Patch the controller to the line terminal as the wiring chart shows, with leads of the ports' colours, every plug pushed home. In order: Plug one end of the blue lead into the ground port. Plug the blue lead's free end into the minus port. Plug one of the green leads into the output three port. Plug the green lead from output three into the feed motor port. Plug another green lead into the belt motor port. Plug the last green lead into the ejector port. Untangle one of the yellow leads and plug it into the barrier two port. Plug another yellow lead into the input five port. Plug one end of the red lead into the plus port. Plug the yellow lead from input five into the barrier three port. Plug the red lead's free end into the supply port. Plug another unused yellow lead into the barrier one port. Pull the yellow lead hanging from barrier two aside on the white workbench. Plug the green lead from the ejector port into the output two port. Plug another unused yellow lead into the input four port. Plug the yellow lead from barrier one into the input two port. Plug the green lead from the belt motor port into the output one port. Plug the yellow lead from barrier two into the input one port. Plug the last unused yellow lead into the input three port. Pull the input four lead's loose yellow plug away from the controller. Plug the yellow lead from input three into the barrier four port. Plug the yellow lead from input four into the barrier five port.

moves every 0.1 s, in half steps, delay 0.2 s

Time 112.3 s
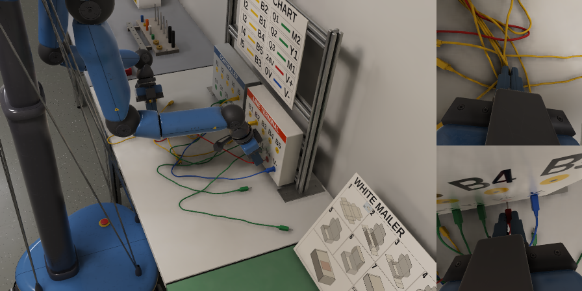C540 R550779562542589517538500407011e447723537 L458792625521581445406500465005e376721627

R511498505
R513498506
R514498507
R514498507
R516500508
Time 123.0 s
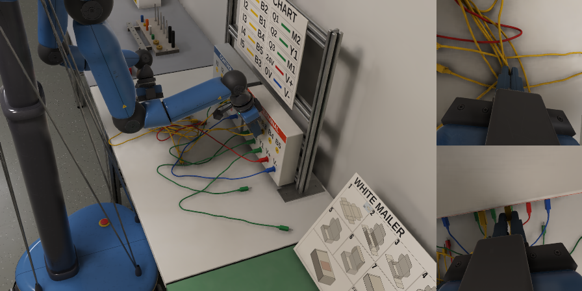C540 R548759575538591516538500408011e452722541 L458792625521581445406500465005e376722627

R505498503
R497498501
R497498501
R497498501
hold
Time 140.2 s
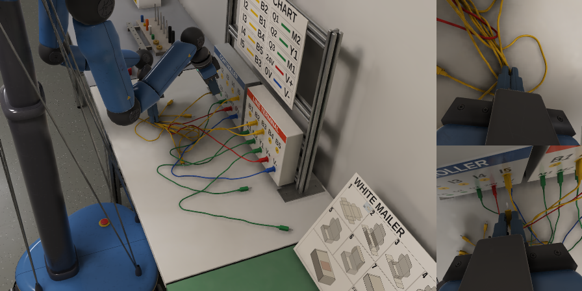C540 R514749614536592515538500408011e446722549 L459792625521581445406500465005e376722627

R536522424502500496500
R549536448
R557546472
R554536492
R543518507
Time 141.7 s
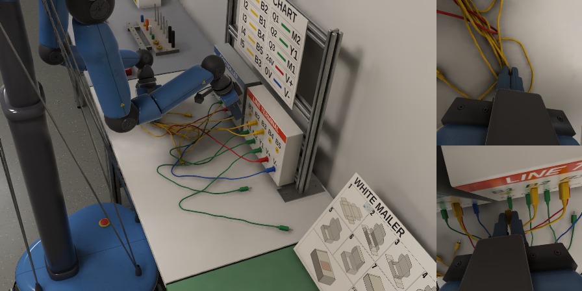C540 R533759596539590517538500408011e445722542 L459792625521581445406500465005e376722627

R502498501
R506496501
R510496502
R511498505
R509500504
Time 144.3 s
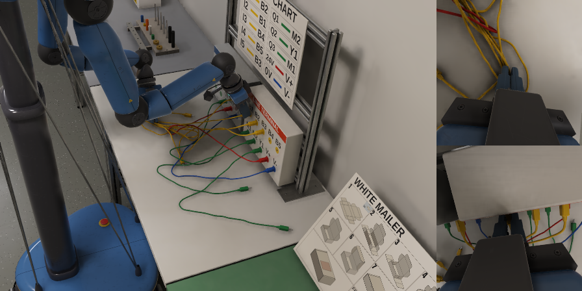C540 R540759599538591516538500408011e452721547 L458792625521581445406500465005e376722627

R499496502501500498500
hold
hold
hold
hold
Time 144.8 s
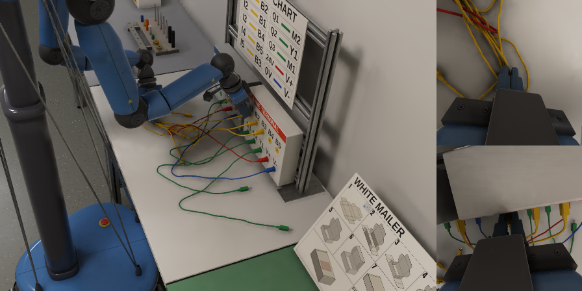C540 R540759599539591516538500407011e451721546 L459792625521581445406500465005e376722627

hold
hold
R497496501501500498515 L497500501500500500521
hold
hold
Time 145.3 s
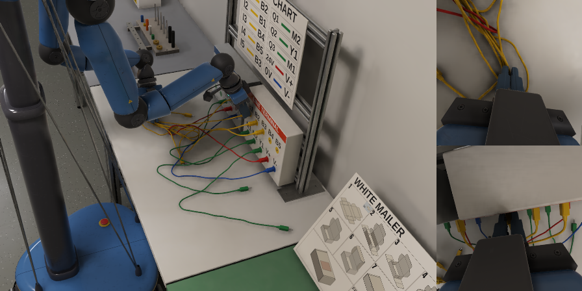C540 R540759599539591516538500407011e451721546 L459792625521581445406500465005e376722627

hold
hold
hold
R496496494 L499492502
R489476481500504500500 L498470508504500502500
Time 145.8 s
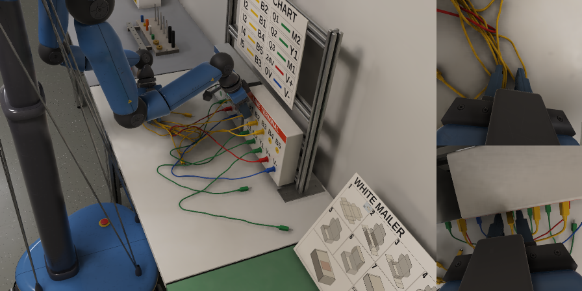C540 R540758599540590517538500407026e451721546 L458792625521581445406500465026e376721627

R486460460499508502500 L500448504510500502500
R494462422499514502500 L509432485517500506500
R506476392500520500500 L525430461524500509500
R520496381500522500500 L544454439528500511500
R531512382498522499500 L559482426528500511500
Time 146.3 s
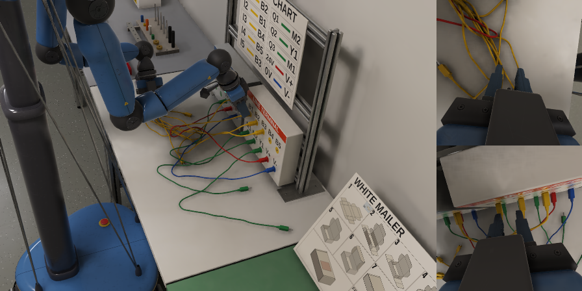C540 R538751589540590514532500405026e448722543 L459782625519585451407501464026e373721628

R538524385498522499500 L565498422527498513500
R540532386499520502500 L560508429524496511492
R542534387499520502500 L543520445517496506500
R541536389498520499500 L525526465510496502500
R540540391498518499500 L509516485504498502500
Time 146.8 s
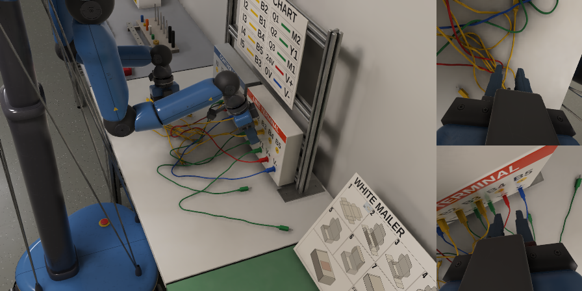C540 R546755557542591506513500401026e445723537 L474776606510597476407500463026e390723635

R541542393498518499500
R542544396498520499500 L499500502
R544548397498520499500
R546554398500522500500
R542554405500522500500
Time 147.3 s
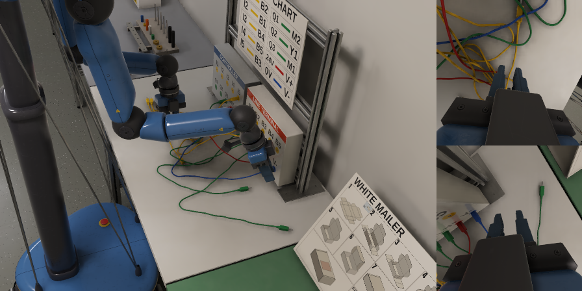C540 R557766527542591498494500400026e453721534 L477780601509598481408501462018e395723634

R531546429498518499500
R519534454498514499500
R509516480
hold
R499500502500502500500
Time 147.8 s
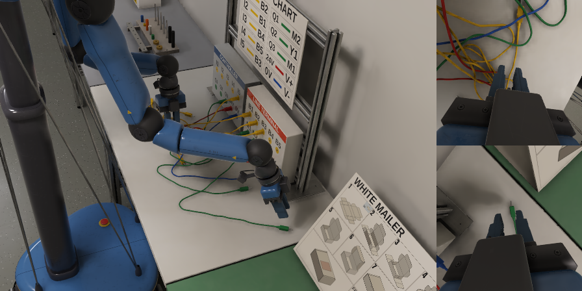C540 R567779505541591490477500403026e465718528 L478780601509598481408500462018e395723634

hold
hold
hold
L495528487500496500500
L491556476500492500500
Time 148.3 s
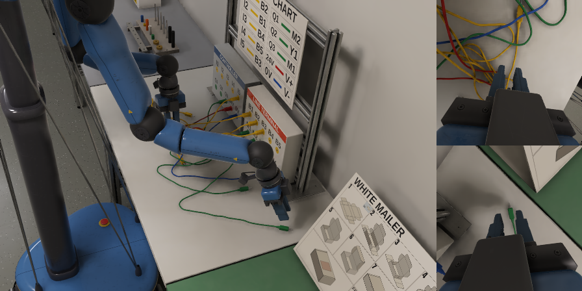C540 R567780505541591490476500403026e465718528 L477780601509598481408500462018e395723634

L494560480
L501548487
L502532492
L499518497
L500508500
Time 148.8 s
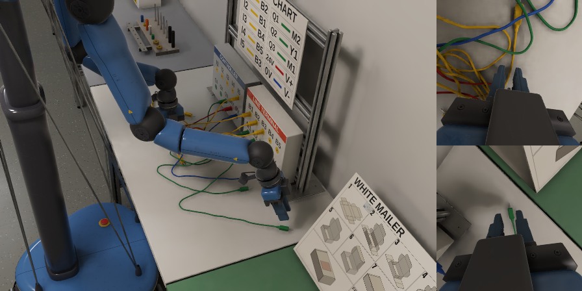C540 R567780505541591490476500403026e465718528 L477792597509598481409500458018e396723633

hold
hold
L500500500500500500482
hold
hold
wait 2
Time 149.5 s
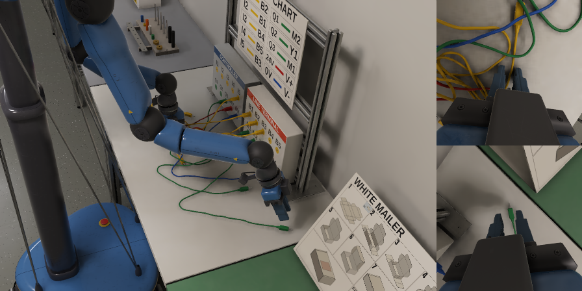C540 R567780505541591490476500403026e465718528 L477795596509598481409500458018e397723633

hold
hold
hold
L488498501500494500500
L474496503500490500500
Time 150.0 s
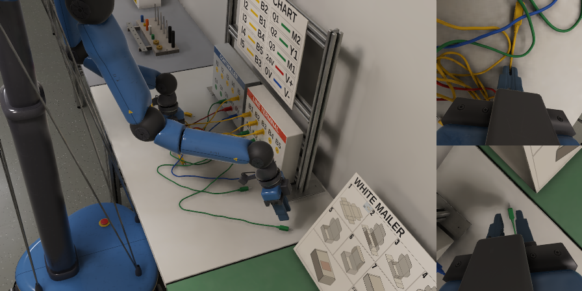C540 R567780505541591490476500403026e465718528 L477795596509598481409500458003e397723633

L463494505500484500500
L454494505500478500500
L446496506500476500500
L442498506500476500500
L442500506500474500500
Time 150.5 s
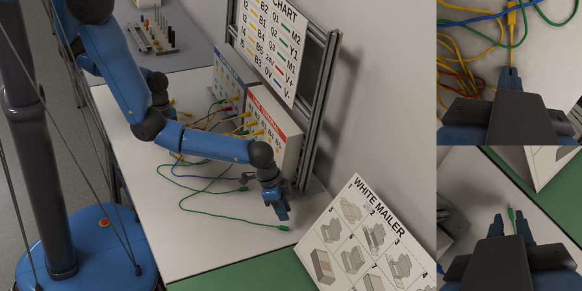C540 R567780505541591490476500403026e466718528 L469794597511598482415500447003e389723636

L445500505500474500500
L449500505500476500500
L454502505499480502500
L465504504499486502500
L477504502500490500500
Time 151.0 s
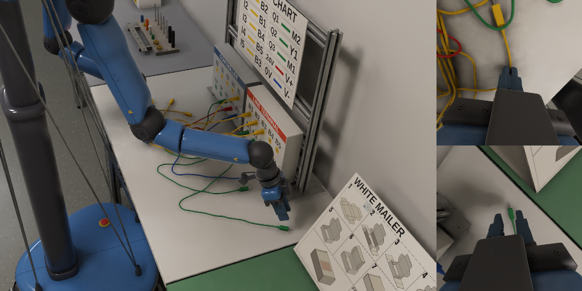C540 R567780505541591490476500403026e466718528 L454793599516598486430501428003e375721644

L488502501500494500500
hold
hold
R501532498500496500494
R503562499500494500500
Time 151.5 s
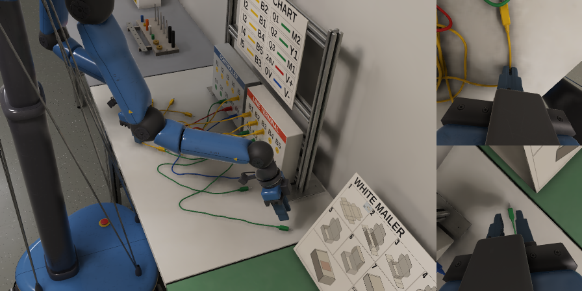C540 R567780505541591490476500403026e465718528 L448794600516598487437500423003e371720647

R502558501
R500540500
R500526500
R500512500
R499504502
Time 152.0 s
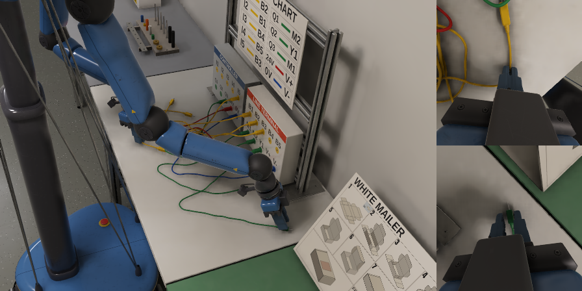C540 R568792505541591491478500402020e468716527 L448794599516598487437500423003e371720647

hold
hold
R501500498500500500480
hold
hold
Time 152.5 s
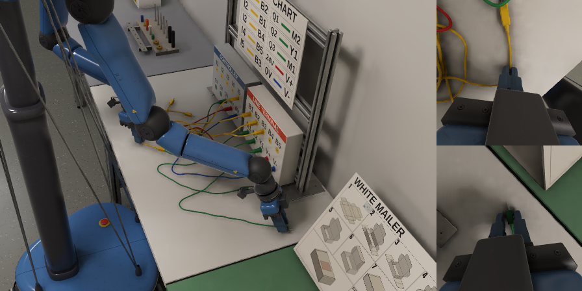C540 R568793505541591491478500402020e469716527 L448794599516598487436500423003e371720647

hold
hold
hold
hold
hold
R495470502500498500500 L500500500500500500540
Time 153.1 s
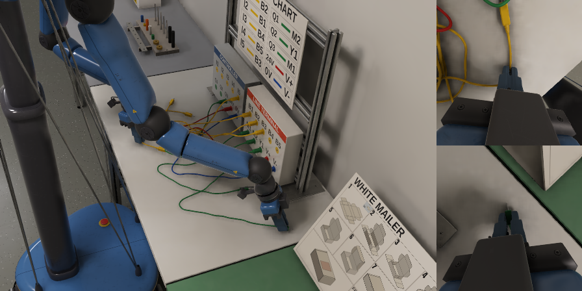C540 R568794505541591491478500402011e469716527 L448794599516598487436500423003e371720647

R489438504500496500500 L500500500500500500540
R480412515500492500500 L497500501500500500540
R468398527500486500500 L497498501500500500540
R455400545500480500500
R447410561500478500500 L500496500
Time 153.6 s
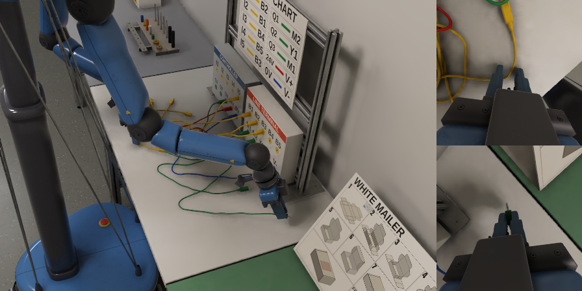C540 R564778507542590493483500401011e463718528 L448794600516598487436500423032e371720647

R444424577500476500500 L500474500
R441434587499476502500 L500444500499500497500
R441444594501478503500 L497416505496498494500
R440454600502478501500 L497400516494494493500
R438462604500480500500 L494406546494478493500
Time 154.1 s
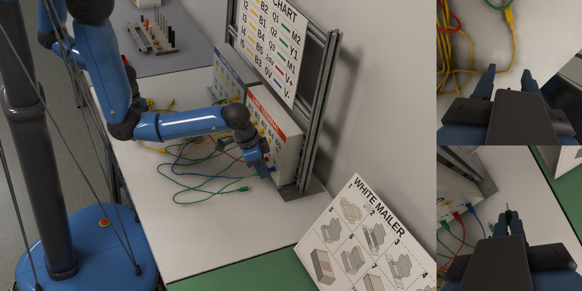C540 R549756526543590501504499400011e448722533 L448785600518597486437501423050e370719648

R441468607500480500500 L493422576494460493476
R445476609502482501500 L493442596495448491500
R446484611502484501500 L494458608496442489500
R450492611501484503500 L494476612498440490500
R453498610501486503500 L493492614500440491500
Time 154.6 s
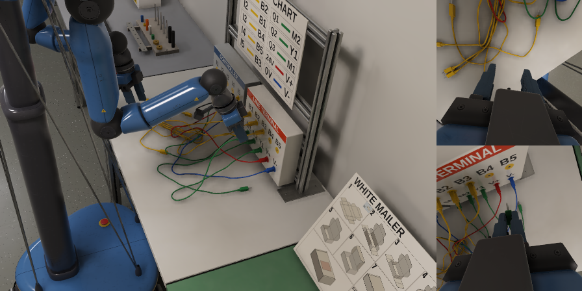C540 R533747555542590508521499402011e437723535 L446764618530595489465500406050e354714647

R454502613502486501500 L493500618502438490500
R453502615502486501500 L491500622502438492500
R454502617502488501500 L491500624503438493500
R454502617502490501500 L491502622504438495500
R452502617502492501500 L492502602504448497500
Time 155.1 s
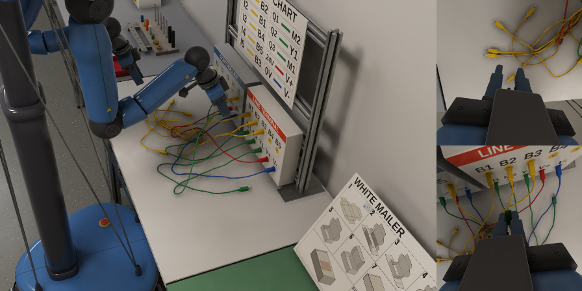C540 R520746586541590514533499406011e435723536 L444761650539592508521499402026e345709620

R452502617 L494500574504464497500
R452510617499498502500 L496500542503480499500
R455520616
R456530612501498503500 L499500502500498500500
R461542607
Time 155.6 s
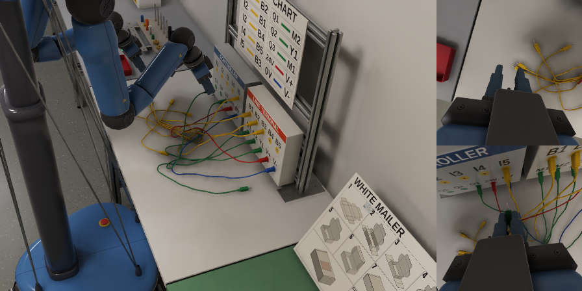C540 R508748618540591515537499407011e442723545 L443761670536591523554500416026e358712608

R472560597
R485578588
R507590574
R527594559
R538576542
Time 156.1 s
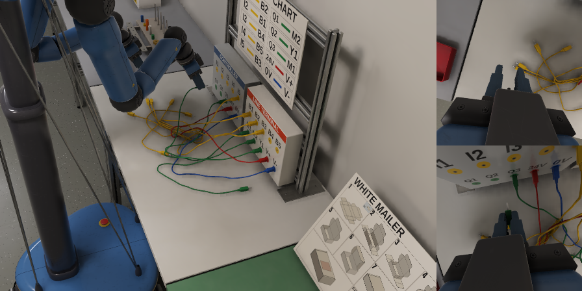C540 R500764645539591515538499407011e446719562 L442761670536591523554500416026e358712608

R540548528 L500500500
R527522513
R510506502
hold
hold
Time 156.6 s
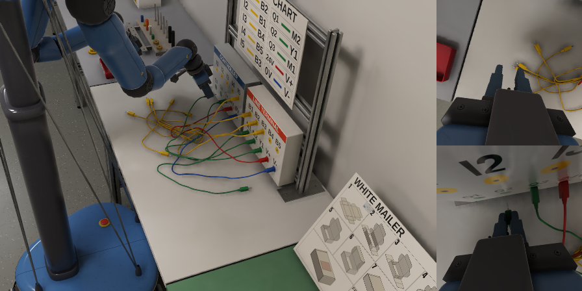C540 R509779654538591516538500408011e452713573 L443761670536591523554500416026e358712608

hold
hold
R502502501
hold
R500500500
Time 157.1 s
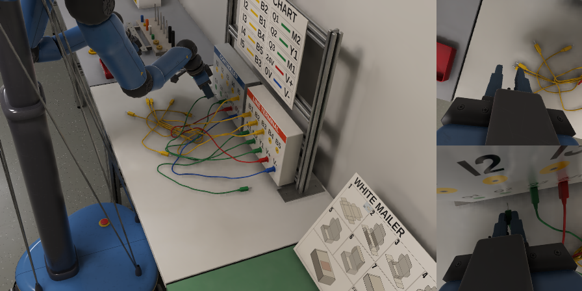C540 R509779654538591516538500408011e452713573 L442761670536591523554500416026e358712608

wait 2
R502500501
R505498503499500502500
R510496502
R510496502
R509498504
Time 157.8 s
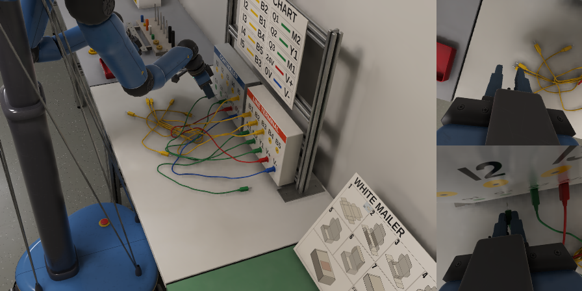C540 R510779654538591516538500408011e453713574 L442761670536591523554500416026e358712608

R509498504
R509500504
R511500505
R511498505
R511498505
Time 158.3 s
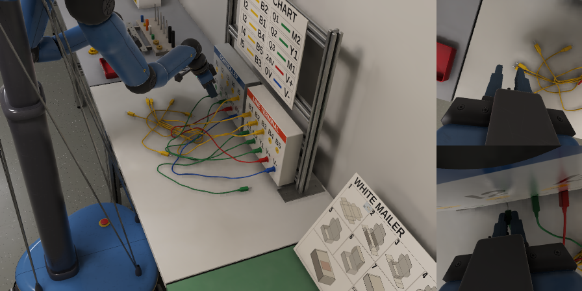C540 R513779655538591515538500408011e455711576 L442761670536591523554500416026e358712608

R511498505
R513498506
R513498506
R514498507
R516498508
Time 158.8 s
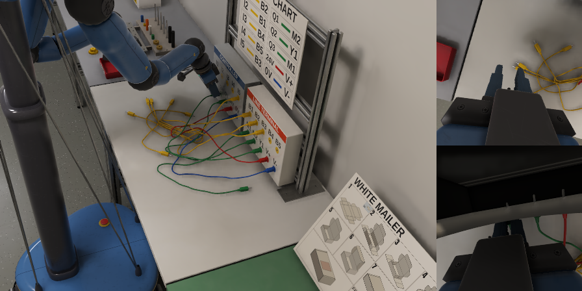C540 R515779656537592515538500408011e457710578 L442761670536591523554500416026e358712608

R518498508
R518498508
R516498508
hold
hold
